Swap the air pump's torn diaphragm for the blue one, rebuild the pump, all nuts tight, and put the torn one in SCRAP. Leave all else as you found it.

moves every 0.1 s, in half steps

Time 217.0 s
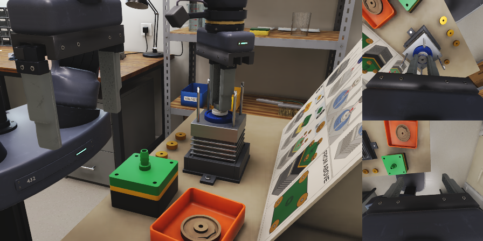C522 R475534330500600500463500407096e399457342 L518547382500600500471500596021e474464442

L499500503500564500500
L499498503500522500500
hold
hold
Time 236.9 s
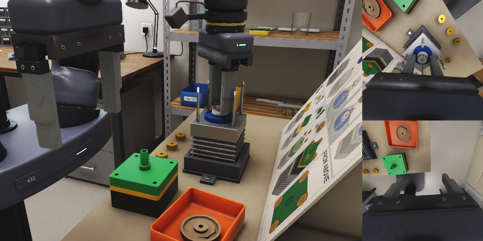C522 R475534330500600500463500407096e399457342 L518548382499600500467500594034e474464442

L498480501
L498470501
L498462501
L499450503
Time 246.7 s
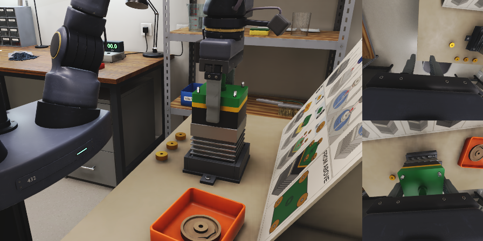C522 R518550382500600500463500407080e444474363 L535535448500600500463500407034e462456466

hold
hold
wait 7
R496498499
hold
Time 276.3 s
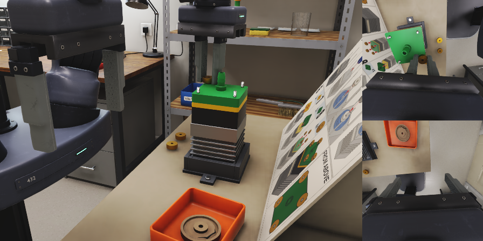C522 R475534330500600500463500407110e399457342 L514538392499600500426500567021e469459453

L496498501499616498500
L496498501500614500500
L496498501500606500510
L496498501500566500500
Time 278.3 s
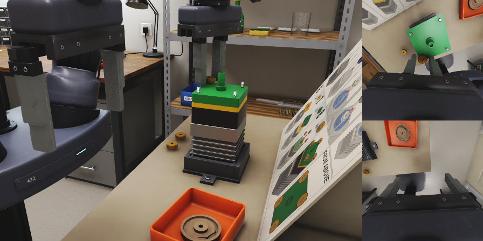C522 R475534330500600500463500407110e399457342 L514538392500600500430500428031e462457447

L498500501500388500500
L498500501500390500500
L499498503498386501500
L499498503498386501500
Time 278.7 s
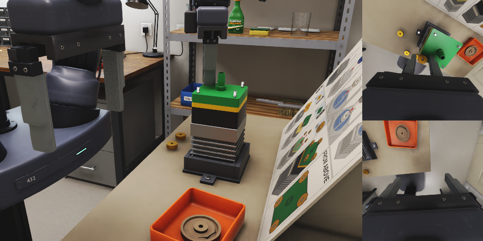C522 R475535330500600500463500407110e400457342 L514538392500600500508500400031e458456443

L498500501500386500500
L498500501500388500500e475502467
L498498501500386500500
L498498501500390500500
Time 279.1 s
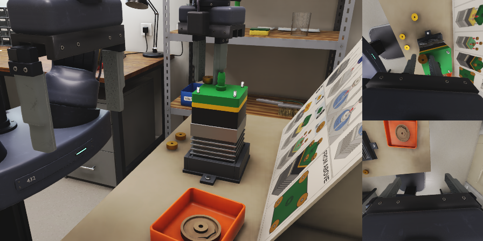C522 R475535330500600500463500407110e400457342 L513538392500600500581500442031e453457436

L499498503500396500469
L499498503500436500500
L498500501500478500500
hold
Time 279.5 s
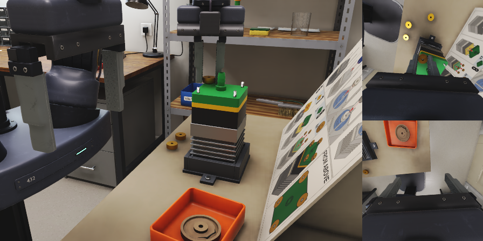C522 R475535330500600500463500407110e400457342 L514538392500600500599500488022e450457432

L497500503500500500500
hold
L497500503500508500500
L497500503500550500500
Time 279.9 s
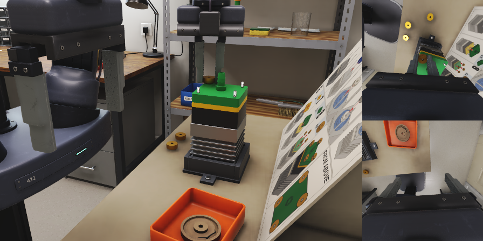C522 R475535330500600500463500407110e399457342 L514538392500600500599500486021e450457433

L497500503500592500500
L497500503500610500500
L499500503500616500500
L499500503500620500500
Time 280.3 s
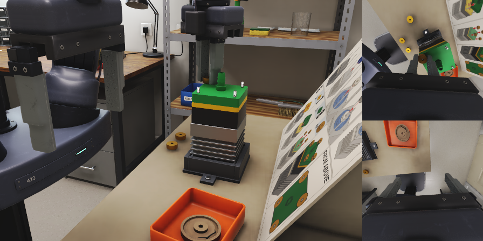C522 R475534330500600500463500407110e399457342 L514538392500600500561500421021e455456439

L499500503500616500500
L499500503500614500500
L498500501500614500500
L498500501500616500500
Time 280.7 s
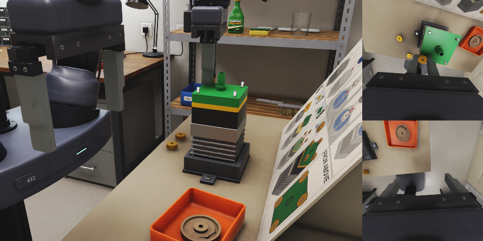C522 R475534330500600500463500407110e399457342 L514538392500600500466500406021e460456445

L498500501500614500500e516504513
L498500501500614500500
L498500501500614500500
L498500501500614500500
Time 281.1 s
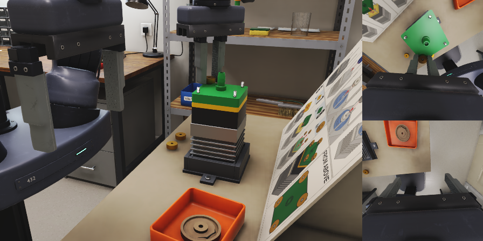C522 R475534330500600500463500407110e399457342 L514538392500600500406500465021e464457448

L498500501500616500500
L498500501500614500500
L498500501500614500500
L496500501500616500500
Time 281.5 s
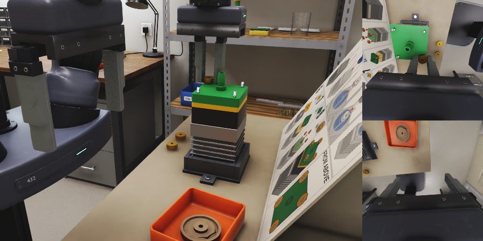C522 R475534330500600500463500407110e399457342 L514538392500600500413500549021e468459452

L496500501500614500500
L496500501500616500500e512504509
L496500501500614500500
L496500501500598500500
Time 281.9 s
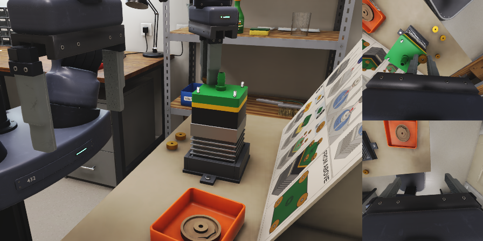C522 R475534330500600500463500407110e399457342 L514538392500600500471500596021e471460455

L496500501500582500500
L496500501500568500500
L496500501500550500500
L496500501500528500500
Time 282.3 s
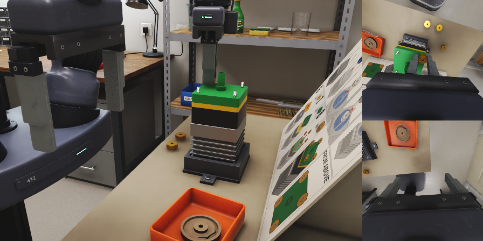C522 R475534330500600500463500407110e399457342 L514538392500600500523500597021e473461456

hold
L496500501500504500500
hold
L496500501500502500513
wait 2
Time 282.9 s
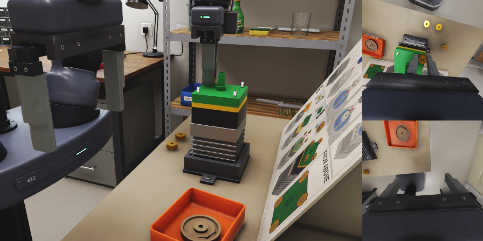C522 R475534330500600500463500407110e399457342 L514538392500600500525500597021e473461457

hold
hold
hold
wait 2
L499484503
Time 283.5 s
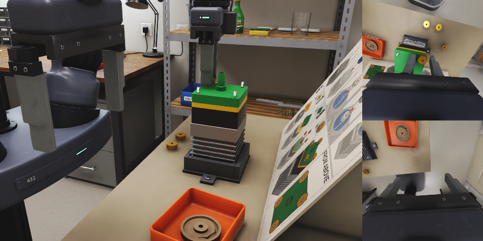C522 R475534330500600500463500407110e399457342 L514539392500600500525500597034e473461456

L496470501500494500500
L485458505500456500500
L472456512500416500500
L457468516500398500500
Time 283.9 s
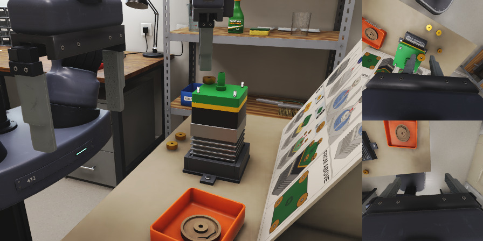C522 R475535330500600500463500407110e399457342 L511531393500600500493500600034e469458458

L449488518500394500500
L450514520498392501500
L459534517498394501500
L470546511501396502500
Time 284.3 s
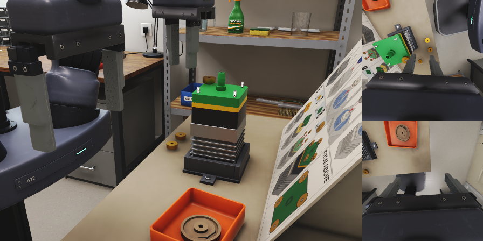C522 R475534330500600500463500407110e400457342 L501533397500600499422501563034e462455463

L479552508501396502500
L485558505500394500500
L489558506500394500500e493498475
L491558505500394500500e493498469
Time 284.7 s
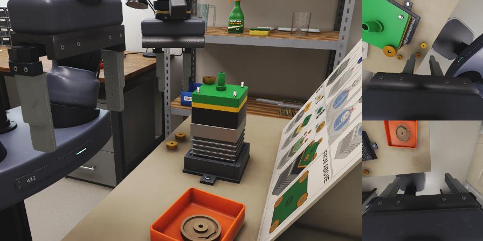C522 R475534330500600500463500407110e400457342 L497546398500600500401500488034e460455459

L492558503500392500500e496500465
L494558502500394500500
L496558501498400501500
L498558501498420501500
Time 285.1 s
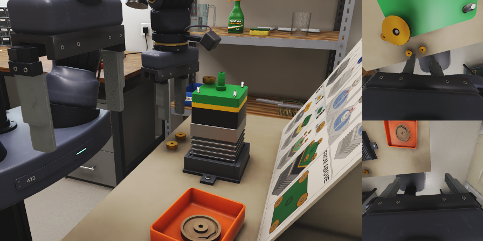C522 R475535330500600500463500407110e400457342 L496559398500600500439500421034e459455451

L499558503500444500500
L497544503500472500500
L498528501
L498514501
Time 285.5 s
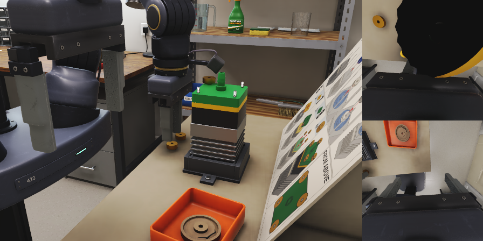C522 R475534330500600500463500407110e400457342 L496569398500600500463500407034e461457444

hold
hold
L499512503
L499526503
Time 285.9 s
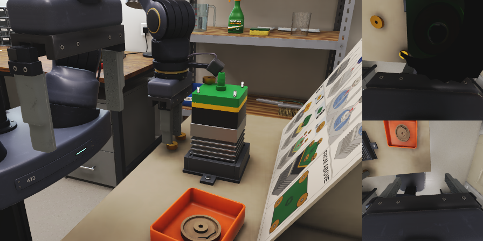C522 R474534330500600500463500407110e400457342 L496571398500600500462500407034e462458443

L499526503
L499516503500500500466
hold
L498502501
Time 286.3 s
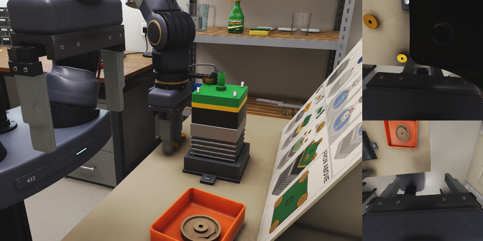C522 R475535330500600500463500407110e400457342 L496575399500600500462500407032e464459441

hold
hold
hold
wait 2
L498486501
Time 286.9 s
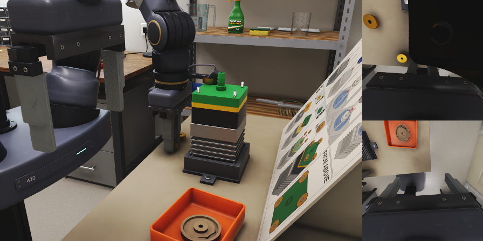C522 R475535330500600500463500407110e400457342 L496575399500600500462500407021e464459441

L498468501
L500440500
L502416499500498500500
L507396495500494500500
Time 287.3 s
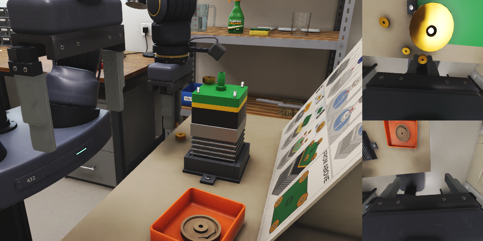C522 R475534330500600500463500407110e400457342 L496563398500600500463500407021e459456448

L511388490500486500500
L515396484500448500500
L520410478500408500500
L528420471500390500500
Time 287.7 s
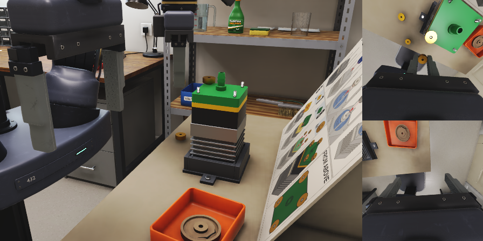C522 R475534330500600500463500407110e400457342 L501538394500600500512500401021e454453452

L538428463500386500500e488506445
L547444453500388500500
L552460443500388500500
L558478438500386500500
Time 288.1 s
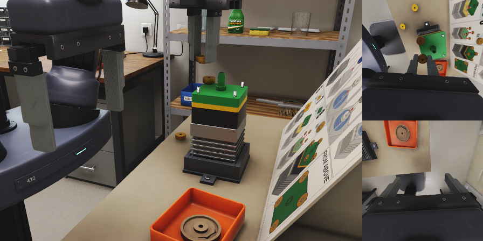C522 R475534330500600500463500407110e400457342 L512527382500600500583500445021e454456438

L560496438500388500500
L553520447500394500500
L539540460499406498500
L520540480499442498500
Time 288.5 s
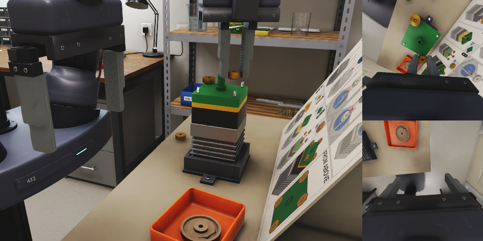C522 R475535330500600500463500407110e399457342 L522532372500600501599500515021e459466420

L505528496497480499500
L499514504
hold
hold
hold
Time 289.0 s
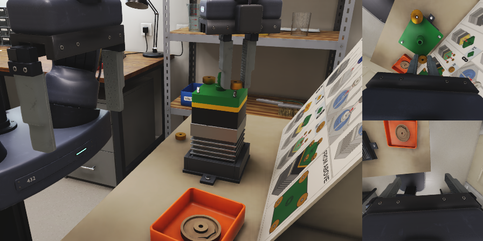C522 R475535330500600500463500407110e399457342 L522535372500600500598500519021e460467418

L498500501
hold
L498504501
L499508503
L499508503
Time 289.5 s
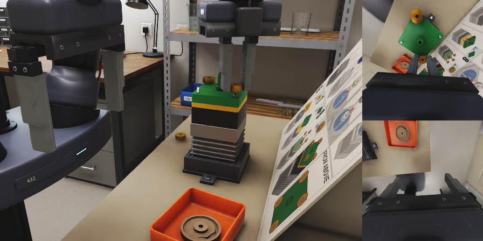C522 R475535330500600500463500407110e399457342 L522536371500600500598500518021e460467418

L498510501
L498506501
hold
hold
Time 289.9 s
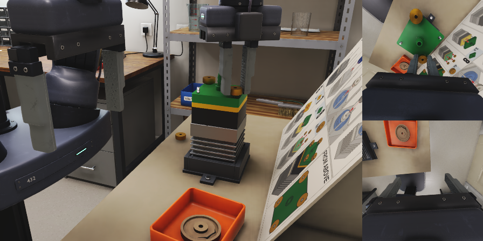C522 R475535330500600500463500407110e399457342 L522538372500600500598500519021e460468418

L498498501500548500500
L498500501500596500500
L498500501500612500500
L498498501500614500500
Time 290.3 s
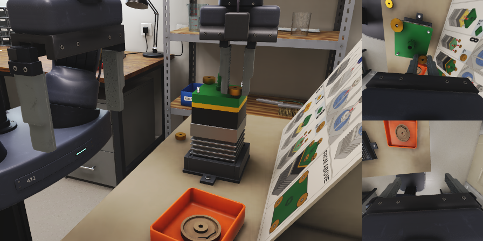C522 R475534330500600500463500407110e399457342 L522538372500600500593500463021e463467421

L498500501500614500500
L498500501500614500500
L498500501500612500500
L498498501500614500500
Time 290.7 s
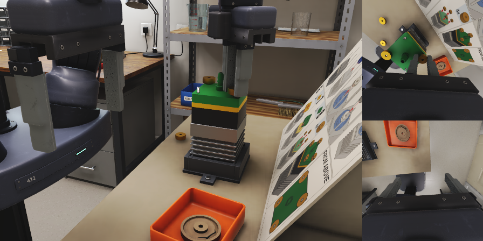C522 R475534330500600500463500407110e399457342 L522538372500600500531500405021e467466426

L498500501500610500500
L498500501500612500500
L498500501500614500500
L498500501500614500500
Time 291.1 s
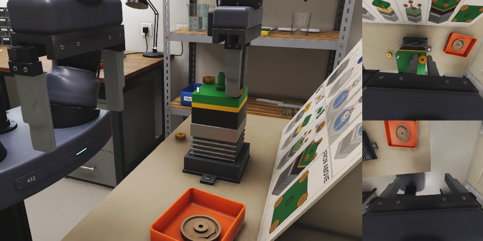C522 R475534330500600500463500407110e399457342 L522538372500600500450500414021e472466431

L498500501500614500500
L497500499500612500500e514504510
L497500499500612500500
L497500499500610500500
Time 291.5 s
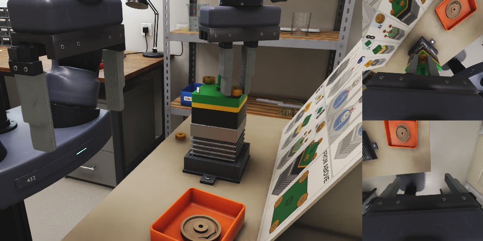C522 R475534330500600500463500407110e399457342 L522538372500600500401500483021e475467433

L498500501500612500500
L498500501500612500500
L497500499500612500500
L497500499500614500500
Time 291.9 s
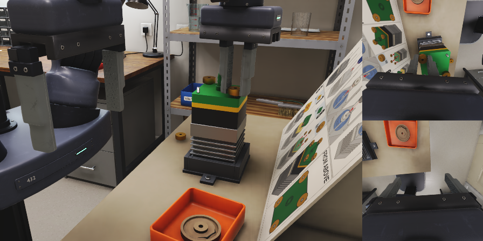C522 R475535330500600500463500407110e399457342 L522538372500600500416500555021e480469437

L497500499500612500500
L497500499500616500500
L498500501498612501500
L498500501498606501510
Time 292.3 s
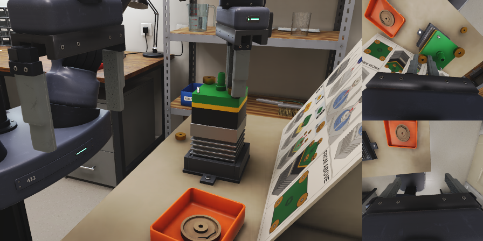C522 R475534330500600500463500407110e399457342 L523538372500600500487500599021e484471439

L498500501500564500500
hold
L498500501498504501500
hold
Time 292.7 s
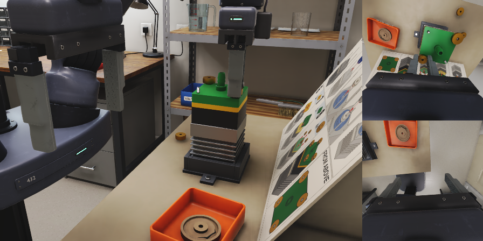C522 R475534330500600500463500407110e399457342 L523538372500600500527500596021e485472440

hold
hold
hold
L496498501500492500500
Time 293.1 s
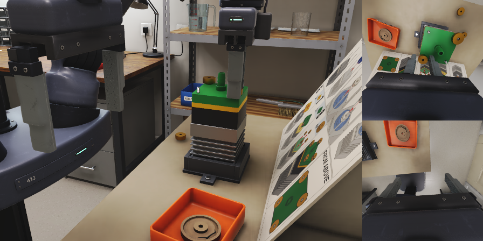C522 R475535330500600500463500407110e399457342 L522538371500600500527500596031e485472440

L496498501500452500500
L499498503500410500500
L501498502500392500500
L498498501500390500500
